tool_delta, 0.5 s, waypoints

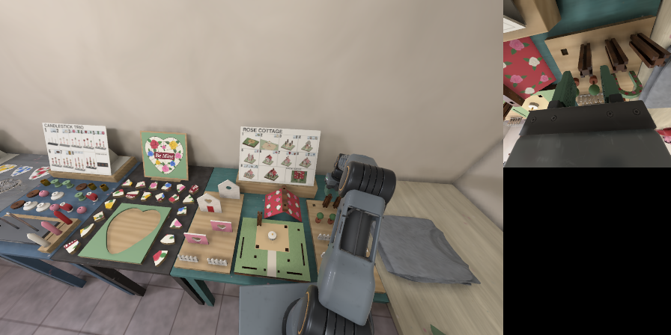R 402 646 550, 0 100 -1, 99 0 -11, 42. Base. Camera 766, 0 66 75, 100 0 0

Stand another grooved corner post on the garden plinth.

R501499548499501500472 B500500500
